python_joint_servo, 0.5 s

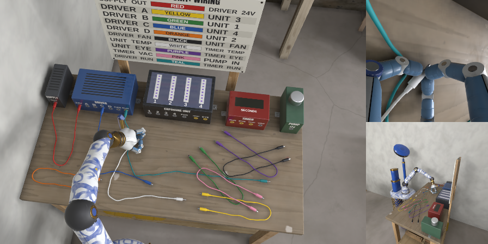R joints -43 35 -35 92 -17 41 132, 630 51 8, 40 -41 -82, -32 -90 29, 7, tips 0 -15 132, 5 3 131, -11 7 132. Torso joints 368. Base. Camera 62 -194 1478, 41 5 -91, 12 -99 0
arm.servo_j([-0.747, 0.607, -0.609, 1.614, -0.296, 0.719, 2.309])
arm.gripper.move(0.007)
arm.move_thumb(0.000, -0.015, 0.132)
arm.move_index(0.005, 0.003, 0.131)
arm.move_middle(-0.011, 0.007, 0.132)
torso.move(0.368)
base.move(0.000, 0.000, 0.000)

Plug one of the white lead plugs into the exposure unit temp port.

arm.servo_j([-0.747, 0.611, -0.610, 1.615, -0.297, 0.719, 2.310])
arm.gripper.move(0.029)
arm.move_thumb(0.000, -0.024, 0.133)
arm.move_index(0.019, 0.010, 0.133)
arm.move_middle(-0.019, 0.011, 0.133)
